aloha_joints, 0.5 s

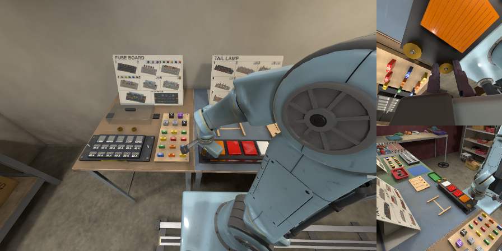R joints -61 4 -36 141 -6 42 54, 311 128 72, -1 0 -100, -69 -72 0, 24. Torso joints 431. Base. Camera 18 186 575, 66 1 -76, 2 -100 0
[-1.061, 0.073, -0.621, 2.458, -0.108, 0.734, 0.950, 0.33, 0.431, 0.000, 0.000, 0.000]

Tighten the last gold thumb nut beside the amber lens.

[-1.099, 0.070, -0.701, 2.467, -0.094, 0.725, 1.937, 0.20, 0.431, 0.000, 0.000, 0.000]
